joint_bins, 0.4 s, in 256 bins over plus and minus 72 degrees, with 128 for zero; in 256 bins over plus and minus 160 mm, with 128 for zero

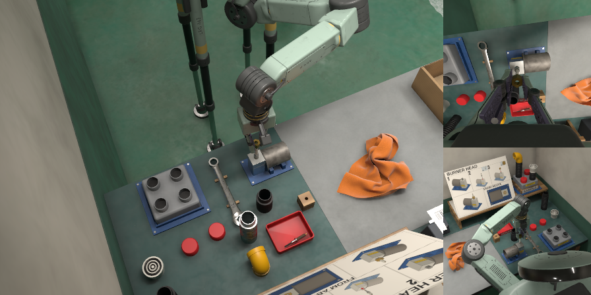R joints -37 113 79 103 65 95 -65, 664 -154 169, 0 0 -100, 8 100 0, 18. Torso joints 586. Camera 1213 -384 1184, -49 12 -87, 35 93 -7

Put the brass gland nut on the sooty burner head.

128 126 131 131 131 125 127 0 128
